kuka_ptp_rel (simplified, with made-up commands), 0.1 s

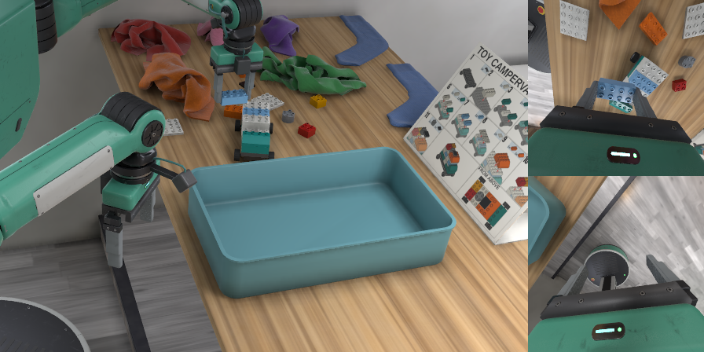R joints 104 48 -88 114 -76 98 -113, 506 -204 226, 0 0 -100, 0 -100 0, 110. L joints 94 81 -89 115 -87 94 -16, 468 453 132, -1 0 -100, 77 64 -1, 63. Torso joints 571. Base. Camera 890 -1080 1025, -17 80 -57, 96 27 10

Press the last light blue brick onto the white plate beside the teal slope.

R: PTP_REL {A1 0.05, A2 0.01, A3 0.03, A4 0.05, A5 0.04, A6 0.03, A7 0.05}
L: PTP_REL {A1 0.87, A2 -2.54, A3 -2.04, A4 -2.58, A5 -0.19, A6 -1.20, A7 -5.93}
L: GRIP(53.0)
